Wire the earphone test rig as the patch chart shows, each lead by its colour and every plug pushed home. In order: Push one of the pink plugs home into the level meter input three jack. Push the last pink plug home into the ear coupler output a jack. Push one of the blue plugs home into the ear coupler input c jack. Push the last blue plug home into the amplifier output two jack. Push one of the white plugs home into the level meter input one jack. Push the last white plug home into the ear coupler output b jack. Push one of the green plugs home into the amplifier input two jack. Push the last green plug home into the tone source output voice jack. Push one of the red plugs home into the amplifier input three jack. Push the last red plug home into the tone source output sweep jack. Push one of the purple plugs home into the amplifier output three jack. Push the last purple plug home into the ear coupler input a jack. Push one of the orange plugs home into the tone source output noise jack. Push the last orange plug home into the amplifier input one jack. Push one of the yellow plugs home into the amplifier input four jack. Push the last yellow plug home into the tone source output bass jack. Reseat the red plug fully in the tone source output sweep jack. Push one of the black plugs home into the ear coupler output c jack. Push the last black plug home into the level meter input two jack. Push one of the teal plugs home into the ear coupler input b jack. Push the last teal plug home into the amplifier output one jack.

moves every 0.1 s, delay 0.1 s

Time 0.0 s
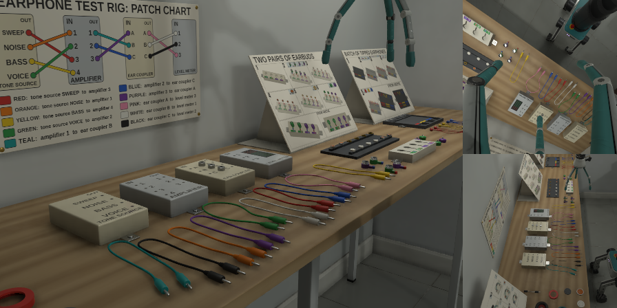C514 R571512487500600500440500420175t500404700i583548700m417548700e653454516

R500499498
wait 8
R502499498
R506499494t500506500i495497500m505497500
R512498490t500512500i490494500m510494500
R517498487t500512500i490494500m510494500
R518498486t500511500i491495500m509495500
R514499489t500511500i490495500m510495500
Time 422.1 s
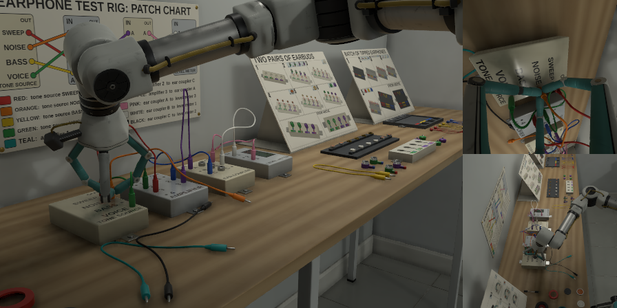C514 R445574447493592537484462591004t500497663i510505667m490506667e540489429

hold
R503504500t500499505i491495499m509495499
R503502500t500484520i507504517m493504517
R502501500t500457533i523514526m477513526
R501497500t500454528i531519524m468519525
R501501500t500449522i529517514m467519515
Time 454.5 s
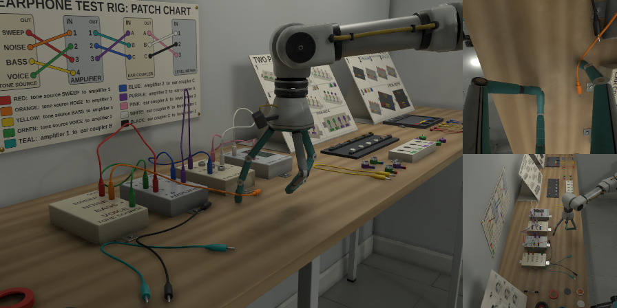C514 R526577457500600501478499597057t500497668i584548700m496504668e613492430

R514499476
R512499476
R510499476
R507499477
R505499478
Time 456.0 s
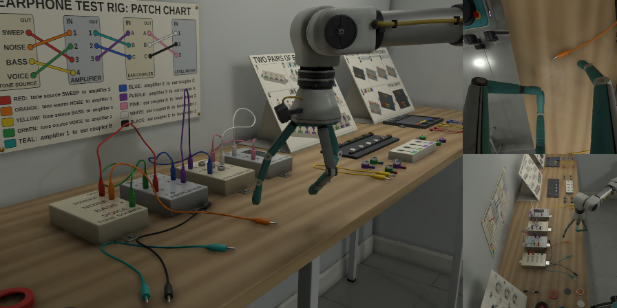C514 R533570440500600501478499597058t500497668i584548700m496504668e624493425

R500488499
hold
hold
hold
hold
R498499499500498500500t500486500i495497500m489505499
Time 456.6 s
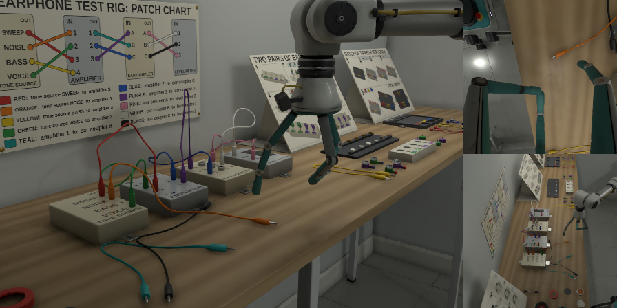C514 R533567440500600500478500597058t500497668i584548700m496504668e624493425

R496499499499495499500i490494500
R492500500498491498500i490494500
R488500501497487498500i491495500
R484501502497483497500i490494500e477494511
R481501503496480497500i491495500
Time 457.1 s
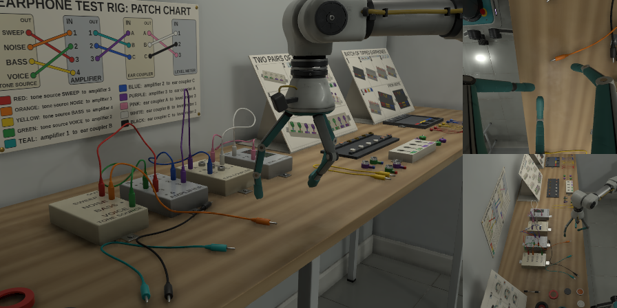C514 R531567440502600498468502595064t500483668i570540700m485509667e621492427

R479501503496477496500i491495500
R478501504495476496500i490494500
R478502503495476496500i490494500
R477502503495476496500i490494500
R477502503495476496500i490494500
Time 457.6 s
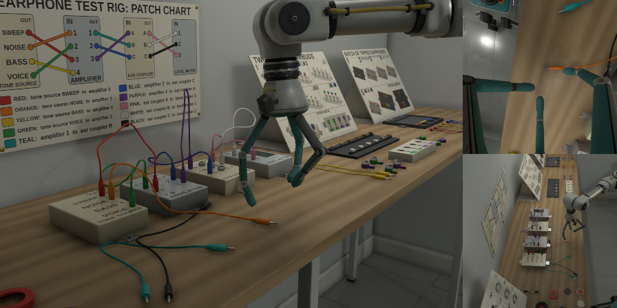C514 R522568442509599493439511578051t500483668i552530700m485509667e606489433

R477502503495476496500i490494500
R478501503496476497500i490494500
R478501503496476497500i490494496e466495506
R480501503496478497500i490494486e468496505
R482501502496481497500i490494476
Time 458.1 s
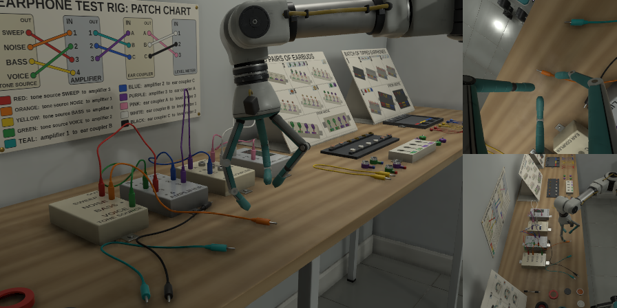C514 R514569443516598491419519556038t500483668i537521697m485509667e595489435

R486501501497486497500i490495473
R490500500498490498500i491495483
R495499499499494499500i491495493
R498499499500497500500
Ri495497499
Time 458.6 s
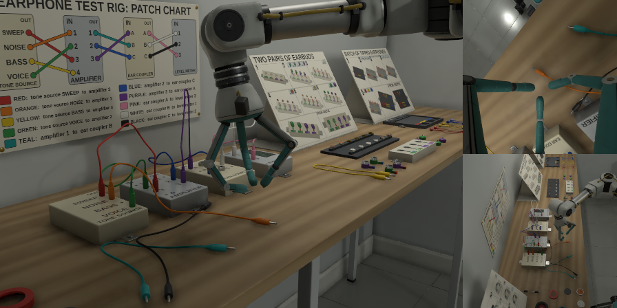C514 R510570444521597490412523541025t500483668i519511668m485509667e586488437

Ri496498500
hold
hold
R501501497
R502505495
R504511491
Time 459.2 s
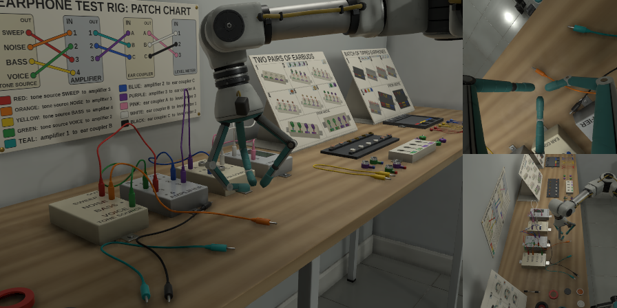C514 R510570444521597490411523541022t500483668i515509668m485509667e586488437

R505517488500499500500
R506522485
R506524485
R506524487501499500500
R505522489
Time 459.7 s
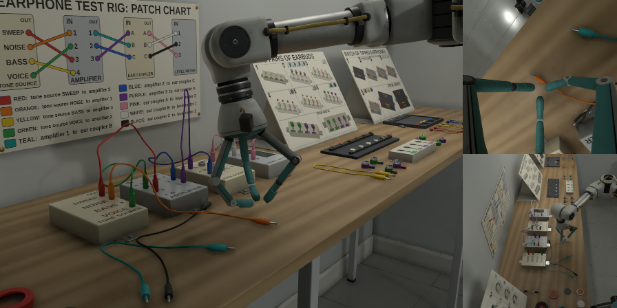C514 R512578440521597491411523540022t500483668i515509668m485509667e587491437

R503518493
R502514495
R501509497
R500505498
hold
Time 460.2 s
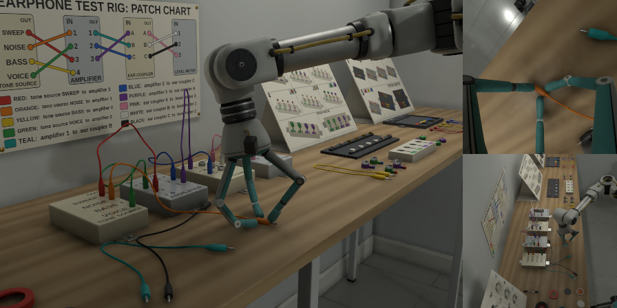C514 R513584438521597491411523539022t500483667i515509668m485509667e588493437

hold
Rt500499501i499499500m501499500
Ri496497500m504497500
R500503499
Ri496498500m504498500
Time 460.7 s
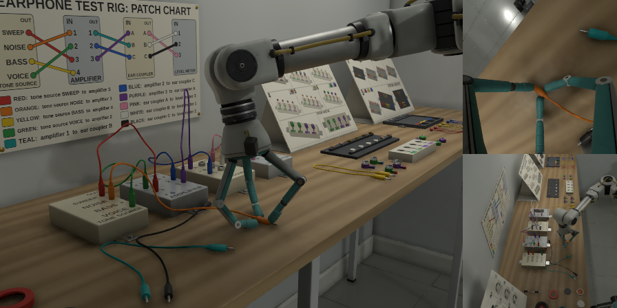C514 R513584438521597491411522539019t500481667i513507667m487507667e588494437

Rt500500501i496498500m504498500
Rt500501500i499500500m501500500
Rt500504498i496498498m504498498
hold
hold
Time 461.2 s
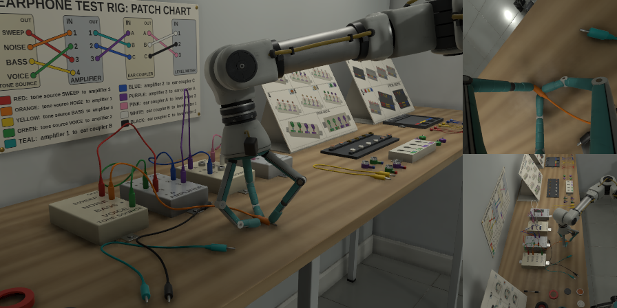C514 R513585438521597492411522539015t500481666i510505667m490505667e588494437

hold
Rt500504499i496498498m504498498
Rt500505499i495497498m505497498
Ri494497497m506497497
hold
Rt500506498i493496496m507496496
hold
Rt500507497i492496495m508496495
hold
